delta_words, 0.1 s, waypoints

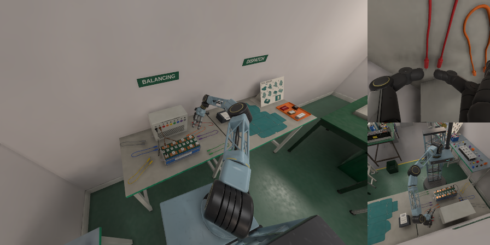R 113 916 946, -43 90 -11, 2 -11 -99, 19, tips 0 -22 158, 30 124 157, 0 20 160, -30 124 157. Camera 953, 0 71 71, 100 0 0

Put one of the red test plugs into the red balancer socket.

R left 3 down 23 near 2 tipnear 1 cw 1 close 1t500500500i500500499m500501500r500499501
